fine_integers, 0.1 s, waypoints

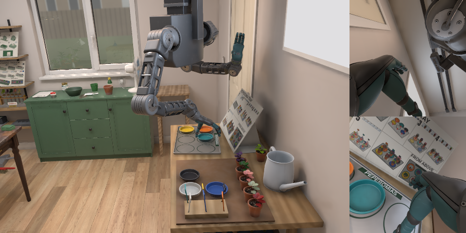R 175 -20 983, 7 4 -100, 83 55 8, 96, tips 15 -18 120, 21 112 121, 4 113 122, -12 113 118. L 235 227 1481, 34 -84 42, -1 -45 -89, 96, tips 15 12 123, 21 -106 124, 4 -106 125, -13 -107 122. Base. Camera 893 -1374 1688, -54 77 -36, 83 56 -4
17475,-1984,98332,14711,27296,1112,9600,1536,-1850,11964,2135,11206,12094,370,11328,12214,-1248,11346,11772,23450,22663,148119,-4508,15391,-24938,9600,1508,1201,12308,2110,-10570,12422,399,-10623,12529,-1253,-10689,12155,0,0,0

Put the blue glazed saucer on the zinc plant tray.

22011,-9074,98675,15740,26631,1085,9600,1528,-1831,11985,2129,11225,12086,374,11333,12208,-1242,11351,11766,23481,22646,148100,-4574,15387,-24899,9600,1503,1198,12309,2112,-10565,12424,399,-10619,12530,-1257,-10690,12154,-20,39,6
